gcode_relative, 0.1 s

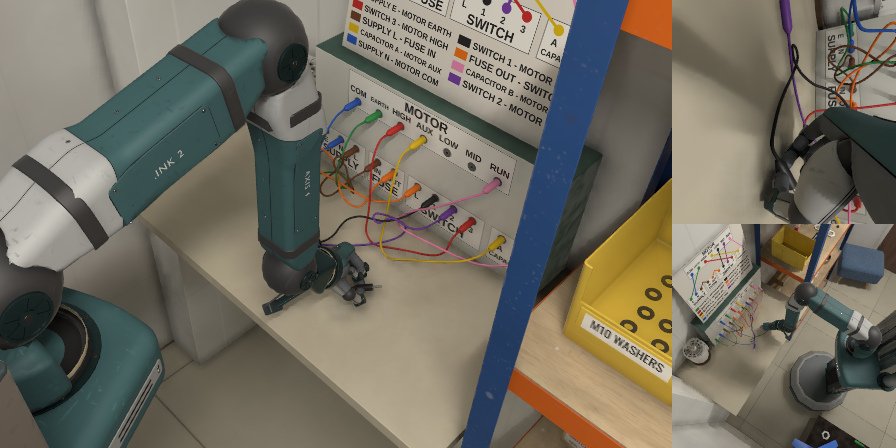R 520 -232 800, 14 -58 -80, 98 22 1, 1, tips 18 35 105, 19 57 107, 6 44 63. Base. Camera -256 -394 1717, 69 19 -70, 28 -96 1

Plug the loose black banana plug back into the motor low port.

G91 G1 X0.6 Y-0.9 Z0.4 A-3.7 B-1.1 C2.3 S0.0
